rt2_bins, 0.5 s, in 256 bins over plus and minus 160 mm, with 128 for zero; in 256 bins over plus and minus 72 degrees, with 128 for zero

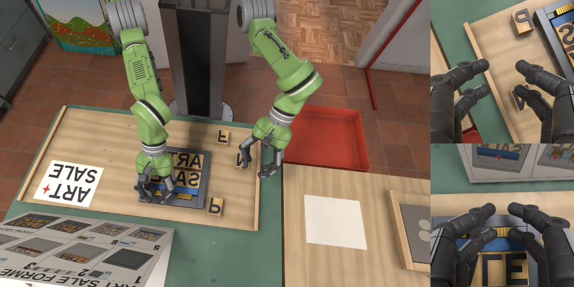R 650 11 61, 50 0 -87, 0 -100 0, 14, tips 18 -15 147, 18 15 147, -18 15 146, -18 -15 146. L 552 273 122, 45 -21 -87, -42 -91 0, 31, tips 18 23 146, 18 -24 146, -18 -23 146, -18 24 147. Base. Camera 834 180 751, -47 -3 -88, -12 99 3

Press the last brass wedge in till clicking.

0 128 128 121 128 128 128 227 128 128 128 128 128 128 128 128 128 128 127 128 128 128 128 128 128 128 192 128 128 128 128 128 128 128 128 128 128 128 128 128 128 128
